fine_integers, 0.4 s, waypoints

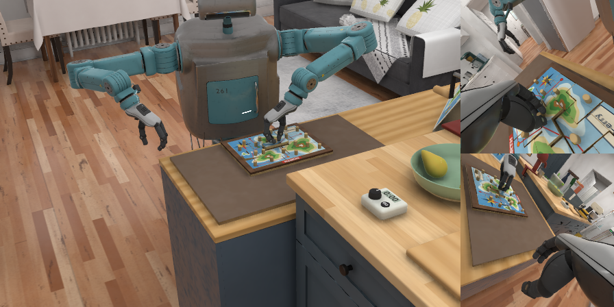R 500 -331 119, 0 0 -100, 71 71 0, 50, tips 15 14 124, 24 79 125, 7 80 125. L 468 83 57, 0 0 -100, -20 98 0, 4, tips 15 -37 125, 24 -55 125, 6 -58 125. Base. Camera 2191 -370 968, -87 15 -48, 20 98 -6
50025,-33081,11929,-11996,-29010,-2,5034,1454,1389,12425,2358,7889,12512,657,7955,12544,46773,8282,5651,-3109,31261,-17,394,1451,-3732,12466,2391,-5468,12490,600,-5785,12544,0,0,0

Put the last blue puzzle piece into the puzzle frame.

50022,-33053,11921,-11996,-29008,3,5032,1473,1364,12413,2352,7864,12509,651,7904,12537,46825,8275,5210,-2567,31187,-62,0,1417,-4158,12354,2323,-5398,12491,589,-5564,12460,-3,0,0
